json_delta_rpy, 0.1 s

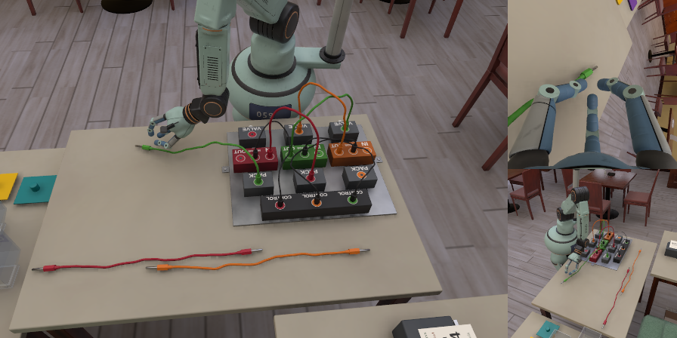R 244 -351 57, -5 -76 -64, -89 -26 38, 20, tips 0 -18 147, 15 9 147, -16 9 147. Base. Camera 1067 -35 884, -65 -1 -76, -3 100 1

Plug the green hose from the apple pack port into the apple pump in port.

{"arm": {"position": {"x": 4.3, "y": -5.0, "z": -7.8}, "rotation": {"roll": -0.1, "pitch": 0.0, "yaw": -3.6}}}
